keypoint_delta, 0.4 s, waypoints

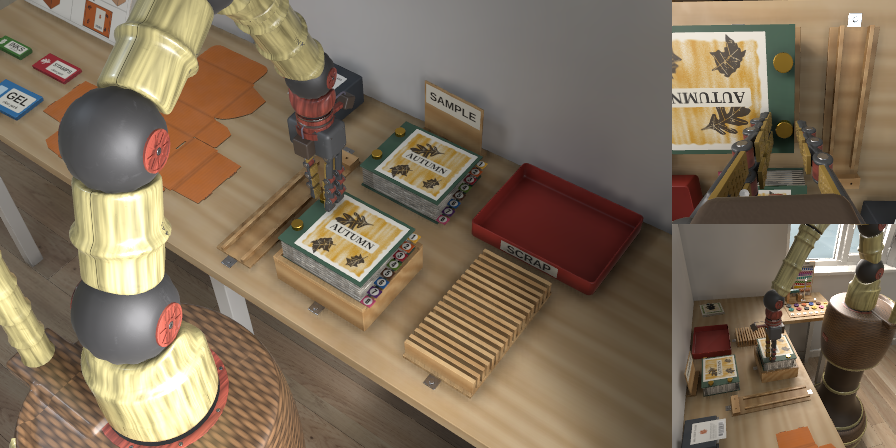R -110 1152 1101, 0 100 0, -80 0 61, 30. Base. Camera 2075, -6 75 66, 100 8 0

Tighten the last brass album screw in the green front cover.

R500500500485499511514499489 B500500500
